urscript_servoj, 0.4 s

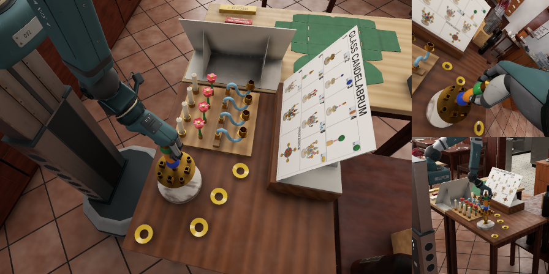R joints 19 54 134 -46 0, 443 -113 245, 1 0 -100, 95 -32 1, 23, tips 17 26 124, 22 64 125, 4 65 125. Torso joints 936. Base. Camera 626 -381 799, -15 50 -86, 98 21 -5
servoj([0.3260, 0.9461, 2.3381, -0.7962, 0.0024])
rq_move(193)
set_thumb([0.017, 0.026, 0.124])
set_index([0.022, 0.064, 0.125])
set_middle([0.004, 0.065, 0.125])
set_torso([0.936])
set_base([0.000, 0.000, 0.0000])

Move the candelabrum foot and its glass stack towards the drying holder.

servoj([0.3274, 0.9433, 2.3396, -0.7886, 0.0013])
rq_move(103)
set_thumb([0.015, 0.009, 0.124])
set_index([0.022, 0.081, 0.125])
set_middle([0.004, 0.081, 0.125])
set_base([0.000, 0.000, -0.0005])
